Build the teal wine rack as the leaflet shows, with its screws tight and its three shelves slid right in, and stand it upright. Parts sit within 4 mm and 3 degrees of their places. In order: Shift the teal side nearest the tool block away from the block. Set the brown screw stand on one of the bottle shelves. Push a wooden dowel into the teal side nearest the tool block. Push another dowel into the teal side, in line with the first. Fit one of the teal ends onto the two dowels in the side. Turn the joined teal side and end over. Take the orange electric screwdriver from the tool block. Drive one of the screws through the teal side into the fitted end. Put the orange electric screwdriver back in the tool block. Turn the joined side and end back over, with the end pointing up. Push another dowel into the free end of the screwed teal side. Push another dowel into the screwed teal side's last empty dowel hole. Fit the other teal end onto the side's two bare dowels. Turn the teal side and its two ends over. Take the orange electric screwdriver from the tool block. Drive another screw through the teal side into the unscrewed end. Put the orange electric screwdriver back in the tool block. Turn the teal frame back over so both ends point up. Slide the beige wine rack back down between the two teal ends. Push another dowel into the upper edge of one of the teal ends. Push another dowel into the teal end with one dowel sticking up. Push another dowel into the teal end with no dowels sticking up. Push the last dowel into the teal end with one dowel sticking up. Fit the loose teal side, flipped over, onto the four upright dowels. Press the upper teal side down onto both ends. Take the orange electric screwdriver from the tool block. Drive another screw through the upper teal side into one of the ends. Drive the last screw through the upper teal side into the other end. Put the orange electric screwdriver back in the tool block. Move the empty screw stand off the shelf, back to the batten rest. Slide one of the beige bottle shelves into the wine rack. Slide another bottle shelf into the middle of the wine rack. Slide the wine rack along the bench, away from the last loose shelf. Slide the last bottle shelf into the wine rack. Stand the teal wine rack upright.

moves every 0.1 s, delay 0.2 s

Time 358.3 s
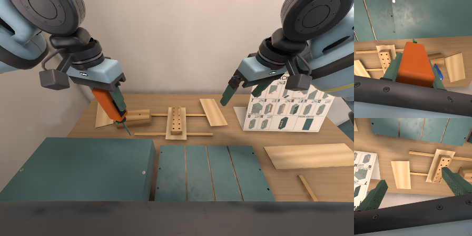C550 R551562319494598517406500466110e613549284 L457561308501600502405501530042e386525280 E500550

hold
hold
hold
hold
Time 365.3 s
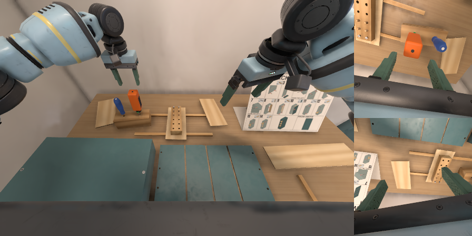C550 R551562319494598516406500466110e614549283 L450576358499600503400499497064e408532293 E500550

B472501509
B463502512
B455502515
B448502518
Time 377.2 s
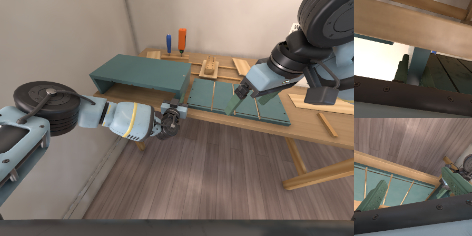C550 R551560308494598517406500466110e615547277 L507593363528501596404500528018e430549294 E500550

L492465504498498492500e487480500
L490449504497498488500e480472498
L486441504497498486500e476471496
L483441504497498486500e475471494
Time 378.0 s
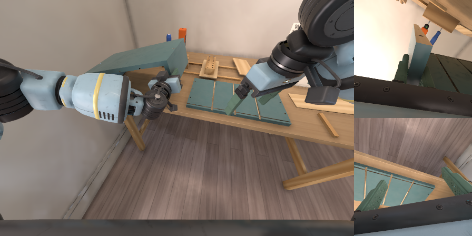C550 R551560308494598517406500466110e615547276 L497558365528501596409532526018e412530290 E500550

L481444503496498485500e480480488
L483445502496499485500e483481488
L487446501496499484500e488479489
L494447499496500483500e492482491
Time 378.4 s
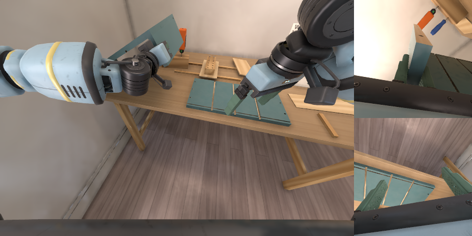C550 R551560308494598517406500466110e616547276 L488536368526501597418553522018e403522285 E500550

L504447497496501482500e499482494
L514450494496502482500e507484498
L522453492496503481500e513486501
L524457492496503481500e515488502
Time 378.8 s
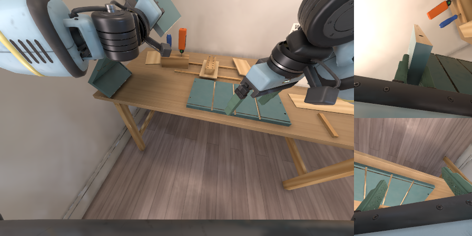C550 R551560308494598517406500466110e616547276 L488515367523501597434574515018e404514283 E500550

L520463493496503482500e513491502
L515468495496502482500e510495502
L509474497496502482500e507506505
L506479497496502483500e506510506
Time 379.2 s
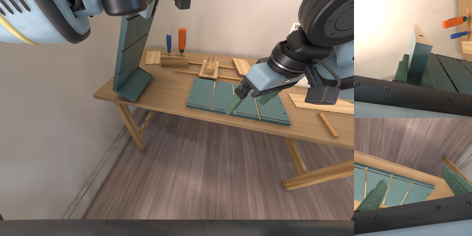C550 R551560308494598517406500466110e616547277 L495499365524501597459590509018e410510284 E500550

L501485499496502483500e501510504
L498490499496502484500e500514505
L492494501496501484500e497523506
L485497503496501484500e496531507
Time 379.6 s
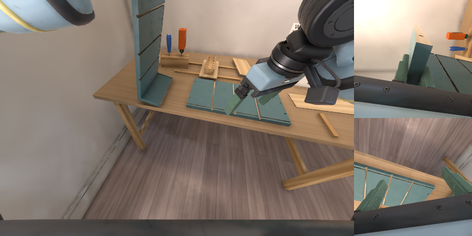C550 R551560308494598517406500466110e616547276 L495493364525501597486599503018e412516287 E500550

Re500501500 L472497507497501485500e489536504
L460495509497501485500
L449497512496500485500e474527493
L447500512496500485500e474527491
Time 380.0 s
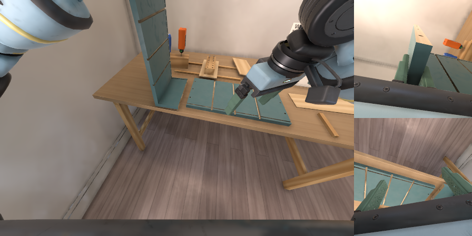C550 R551560308494598517406500466110e615547277 L484492367525500597510599497018e408529288 E500550

L447504513496500484500e474523489
L449507513496500485500e473518486
L449511513496500485500e474515485
L450514513496500485500e477517485
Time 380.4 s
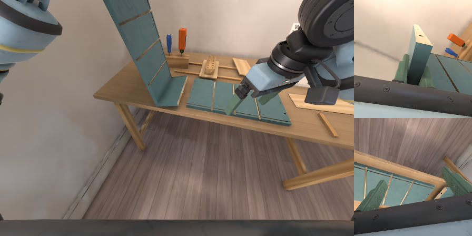C550 R551560308494598517406500466110e615547277 L461494373526500597530595492018e396539284 E500550

L450518513496499485500e478518484
L452522512496499485500e480517484
L454525513496500485500e481517483
L456526513496500487500e483515483
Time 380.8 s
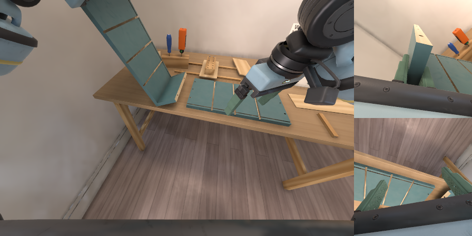C550 R551560308494598517406500466110e616547277 L439501379525500597550585487018e386546277 E500550

L454526511496499489500e485512484
L454528510496498489500e487512485
L457531510496498489500e488511485
L461534509496498488500e490510487
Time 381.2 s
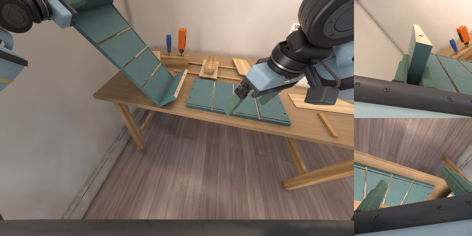C550 R551560308494598517406500466110e616547276 L419514384527500596567571481018e379553269 E500550

L468539507496498487500
L477544505495499486500
L488549504495500486500
L495552502495500486500
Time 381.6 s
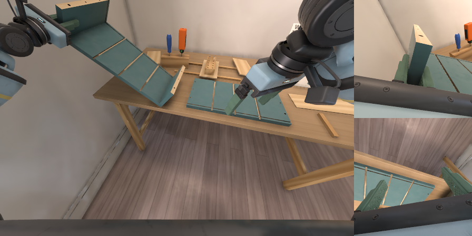C550 R551560308494598517406500466110e616547277 L405531388525499597582554479018e376559264 E500550

L497554501495500486500e507530493
L496554501495500486500e510532494
L496553501495501487500e508525494
L495552501495500487500e507519495
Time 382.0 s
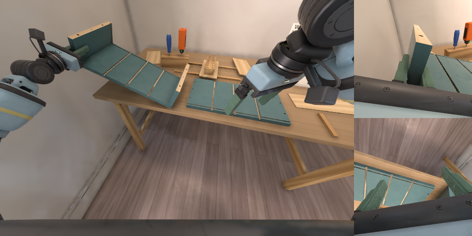C550 R551560308494598517406500466110e616547276 L402554388525499597592531476018e379572260 E500550

L494550502495500488500e515525497
L493548502495500488500
L495545503496500489500
L498539503496500490500
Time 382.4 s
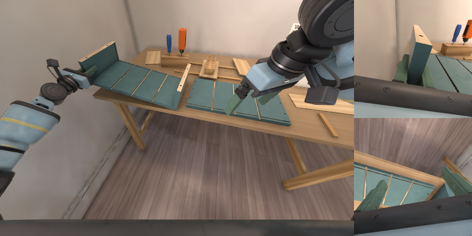C550 R551560308494598517406500466110e616547277 L399576389525499597596511475018e385584259 E500550

L499527502497500494500
L500517501
L502509501498500500500
L503506501
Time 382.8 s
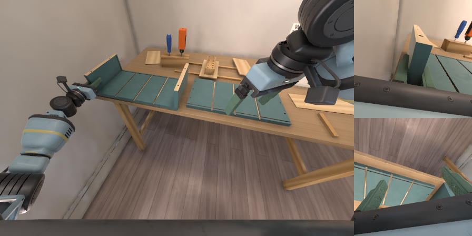C550 R551560308494598517406500466110e616547277 L397589389525499597597499475018e394592260 E500550

hold
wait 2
L500499501500500500500
hold
hold
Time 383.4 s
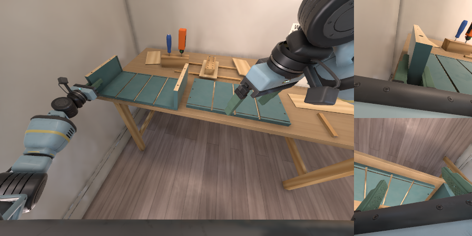C550 R551560308494598517406500466110e615547277 L397589390525499597597499475018e394592260 E500550

hold
hold
L500498500
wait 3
L500500500500500500522
L501504500499500501500
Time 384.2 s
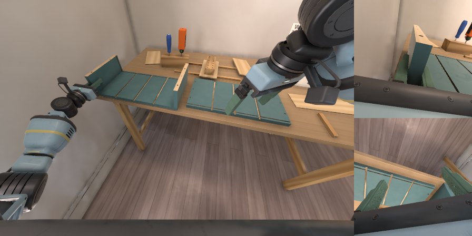C550 R551560308494598517406500466110e615547277 L397589389525499597597499475018e394592260 E500550

L502507500
L503508500499500501500
hold
L501501499
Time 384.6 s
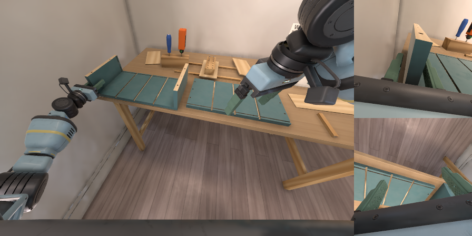C550 R551560308494598517406500466110e615547277 L397591390525500597597500475040e395593260 E500550

hold
hold
L499500499
L498500493
L496500484
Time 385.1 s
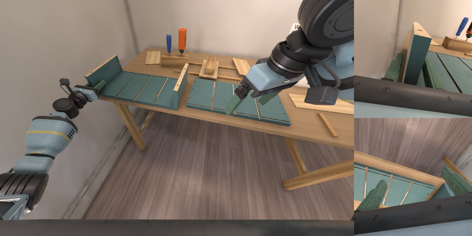C550 R551560308494598517406500466110e615547277 L397591389525500597597500475040e394593260 E500550

L492500471
L489497462
L489488462
L492478468
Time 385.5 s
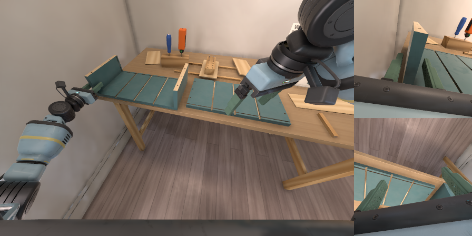C550 R551560308494598517406500466110e615547277 L395591380525500597597500475040e386594248 E500550

L495471478
L498467487
L499464491e464440495
L499467492e469436497
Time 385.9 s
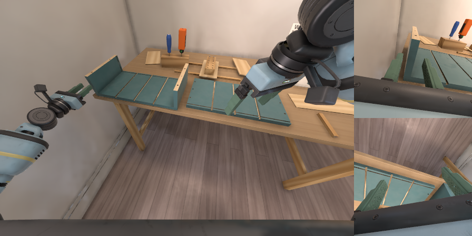C550 R551560308494598517406500466110e615547277 L392582368525500597597500475040e370581238 E500550

L497470492e479446496
L497472492
L498470492
L499468492
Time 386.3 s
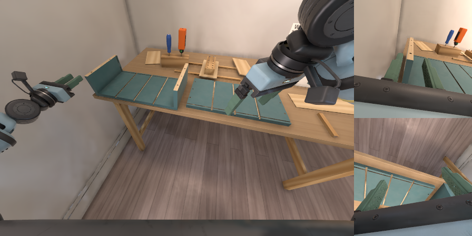C550 R551560308494598517406500466110e615547277 L391568365525500597597500475040e360558236 E500550

L498467492
L498473493
L499482495
L499491498
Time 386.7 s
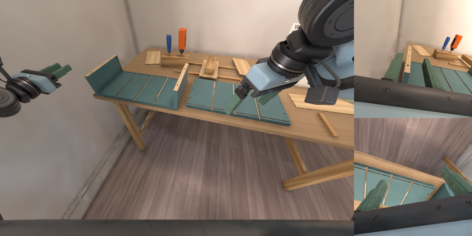C550 R551560308494598517406500466110e615547277 L390554362525500597597500475040e358547233 E500550

hold
hold
L501500500
L504500500500501501500
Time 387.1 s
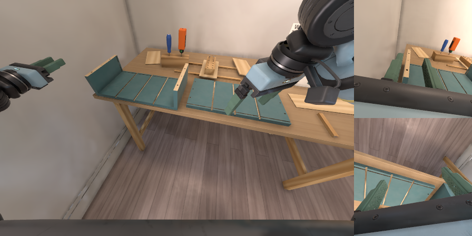C550 R551560308494598517406500466110e615547277 L390551361526500597597500474040e357545233 E500550

L511498500500504504500
L521496500501507508500
L532495498502511512500
L541495496502515516500
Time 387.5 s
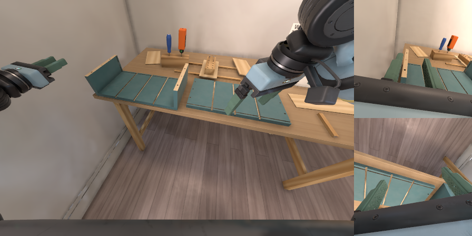C550 R551560308494598517406500466110e615547277 L394550361531502595595506469040e358545234 E500550

L549494493503518521500
L555493489506521524500e504492514
L560493483508524527500
L561494477509527531500
